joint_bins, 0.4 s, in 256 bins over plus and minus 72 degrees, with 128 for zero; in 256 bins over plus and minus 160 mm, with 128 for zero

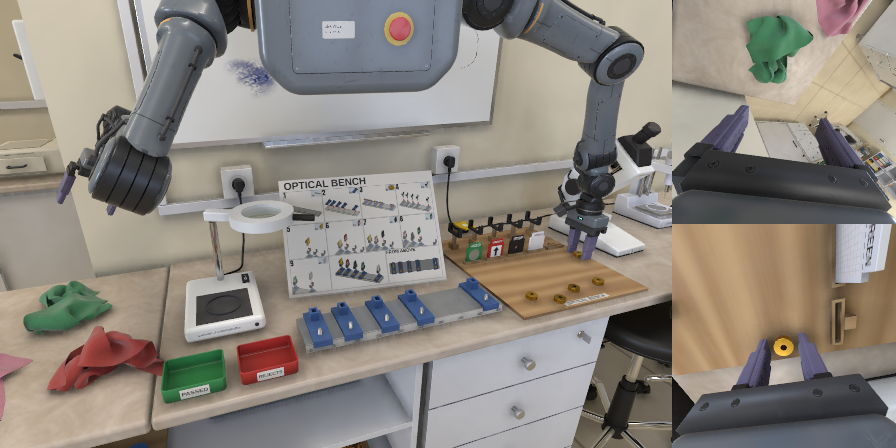R joints 12 76 -77 59 -26 14 161, 170 -697 26, 0 0 -100, 99 16 0, 40. L joints -41 17 33 129 14 -88 0, 191 592 257, 0 57 -82, -48 72 50, 94. Torso joints 577. Base. Camera -766 142 562, 91 -13 -39, -14 -99 -2

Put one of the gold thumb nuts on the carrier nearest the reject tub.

128 128 128 128 128 128 128 0 128 128 128 128 128 128 128 255 128 128 128 128
